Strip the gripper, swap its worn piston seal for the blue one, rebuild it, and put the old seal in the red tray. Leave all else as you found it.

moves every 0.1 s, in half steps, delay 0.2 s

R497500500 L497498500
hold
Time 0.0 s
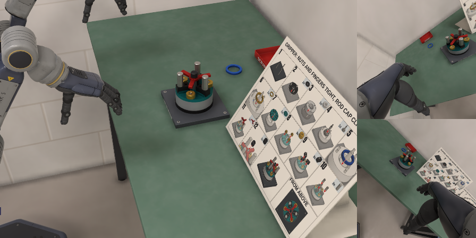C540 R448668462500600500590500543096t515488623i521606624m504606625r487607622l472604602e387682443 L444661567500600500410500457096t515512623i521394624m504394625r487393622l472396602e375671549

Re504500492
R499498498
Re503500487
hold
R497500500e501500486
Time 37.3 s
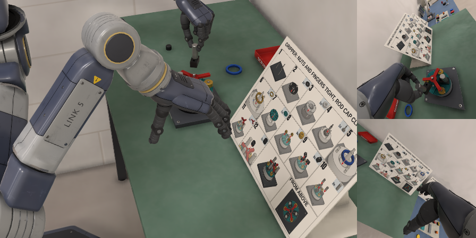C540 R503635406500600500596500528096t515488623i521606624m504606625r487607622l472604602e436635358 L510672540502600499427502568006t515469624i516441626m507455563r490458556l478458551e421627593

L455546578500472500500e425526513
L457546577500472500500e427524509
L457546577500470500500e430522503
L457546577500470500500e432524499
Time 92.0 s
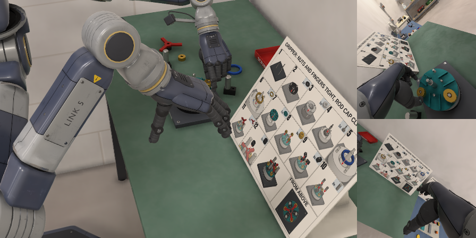C540 R503634407500600500596500528096t515488623i521606624m504606625r487607622l472604602e436635358 L519694527502600495472506596032t510487624i515424625m506457574r490460566l479461560e440640573

L508500460t504493500e520494483
L522500461t500494500e529488476
L540498488t498496500e539482465
L546500519t496499500
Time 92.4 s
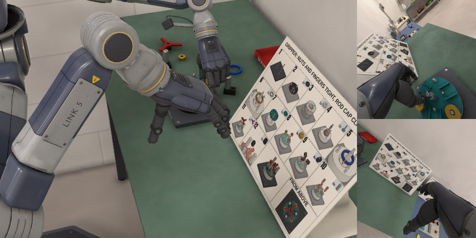C540 R503635406500600500596500528096t515488623i521606624m504606625r487607622l472604602e436635358 L520694519501600494472506596029t520484625i515424625m506457574r490460566l479461560e441641572

L520502540t496501500
L485504548
L464502538
L456500518
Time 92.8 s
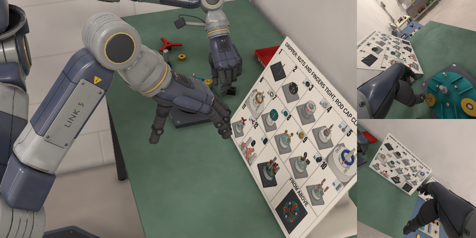C540 R503635406500600500596500528096t515488623i521606624m504606625r487607622l472604602e436635358 L527695522501600494472506596026t516482625i515424625m506457574r490460566l479461560e447638566

L459498497t505505500
L468496480t509501500
L481494471t509497500e498500504
L495496468t507493500e507496496
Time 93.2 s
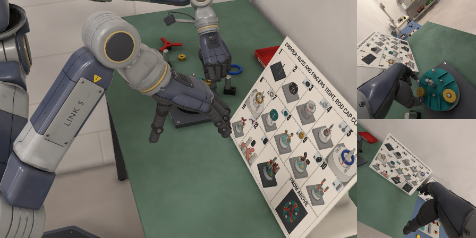C540 R503634407500600500596500528096t515488623i521606624m504606625r487607622l472604602e436635358 L519695526502600494472506596033t510488624i515424625m506457574r490460566l479461560e440641572

L509498461t504492500e519496482
L522498461t500493500e528492471
L538500487t498496500
L547500516t496499500
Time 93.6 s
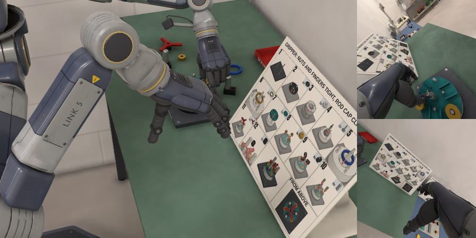C540 R503634406500600500596500528096t515488623i521606624m504606625r487607622l472604602e436635358 L520694519501600494472506596028t519483624i515424625m506457574r490460566l479461560e441640572

L520502540t496501500
L485502551
L464502538
L457500517t501504500
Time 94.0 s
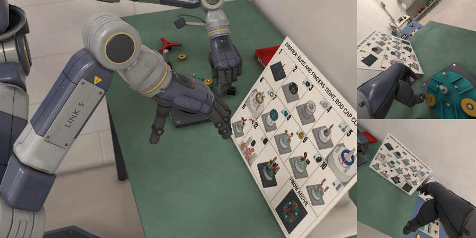C540 R504635406500600500596500528096t515488623i521606624m504606625r487607622l472604602e436635358 L526695523501600494472506596026t515481624i515424625m506457574r490460566l479461560e447638566

L467500504t506505501
Lt510502501
Lt509499500
Lt507496500
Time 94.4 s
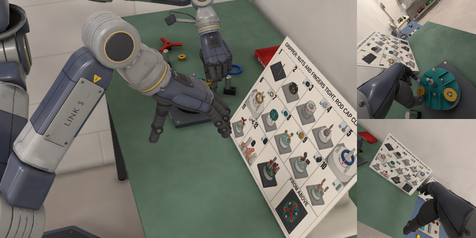C540 R503634407500600500596500528096t515488623i521606624m504606625r487607622l472604602e436635358 L520695527502600494472506596031t511486624i515424625m506457574r490460566l479461560e440641572

hold
Lt502494500
L493498495500504500500t500493500e501494502
L484494487500508500500e501494504
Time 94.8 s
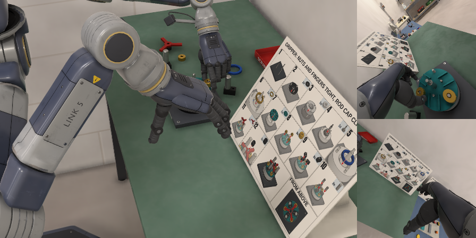C540 R503635406500600500596500528096t515488623i521606624m504606625r487607622l472604602e436635358 L520695527501600494472506596032t518487625i515424625m506457574r490460566l479461560e440641572

L481492480500510500500t499492499
L486494473499512498500t499491499
L498498466499510498500t499491499
L510498456t497491499
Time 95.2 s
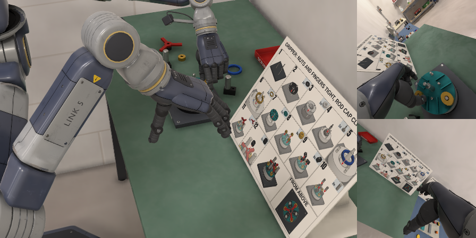C540 R503634406500600500596500528096t515488623i521606624m504606625r487607622l472604602e436635358 L517694525501600495477505597031t518486625i515424625m506457574r490460566l479461560e440640573

L529498469t496495499
L548500499t498502500
L540502527t499505501
L505502547
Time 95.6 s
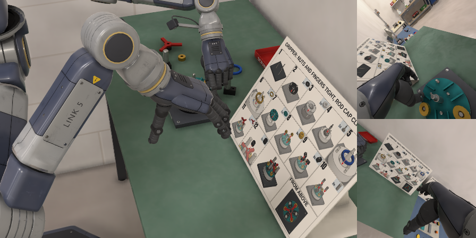C540 R503635406500600500596500528096t515488623i521606624m504606625r487607622l472604602e436635358 L522694517501600494481506598022t515477624i515424625m506457574r490460566l479461560e445640568

L475502549e480500529
L462500529
L459498507t503503500
L464496491t508502500
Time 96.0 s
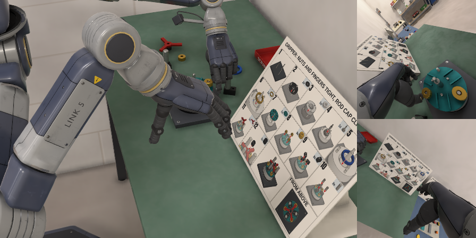C540 R503635406500600500596500528096t515488623i521606624m504606625r487607622l472604602e436635358 L523695526502600494481506598025t510480624i515424625m506457574r490460566l479461560e446638567

L474494478t510498500
L485496469t509495500
L497498461t505492500
L510500456t502490499
